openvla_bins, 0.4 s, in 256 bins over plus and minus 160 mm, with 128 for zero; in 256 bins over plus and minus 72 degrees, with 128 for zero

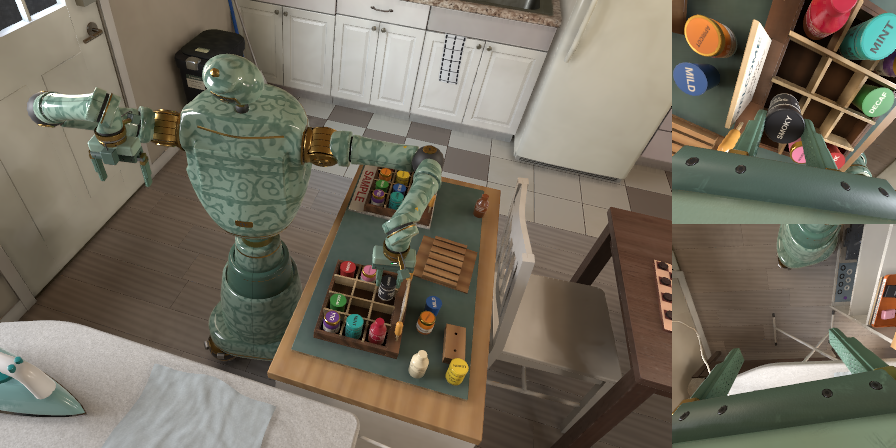R -548 -119 1227, -6 71 70, 99 12 -3, 110. L 147 163 1321, -7 72 69, -100 -10 1, 44. Base. Camera 1149, 6 -71 -70

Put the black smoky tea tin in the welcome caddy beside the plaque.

128 128 128 128 128 128 255 127 146 145 128 128 128 94 128 128 128
